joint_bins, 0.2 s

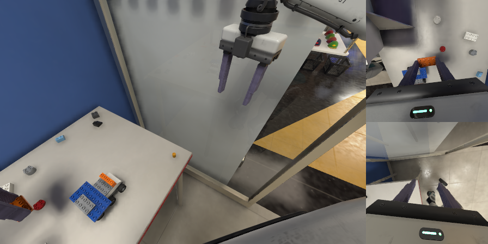R joints 105 51 -83 99 -77 106 -69, 450 -260 308, 0 0 -100, -87 -50 0, 76. L joints 99 83 -99 126 -90 89 -4, 340 361 161, 0 1 -100, 72 69 1, 57. Torso joints 396. Base. Head -15 47. Camera 147 -21 564, 66 -18 -73, -26 -97 0

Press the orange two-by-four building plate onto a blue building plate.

128 128 128 128 128 128 128 151 137 98 107 132 126 114 163 94 128 128 128 128 128 128
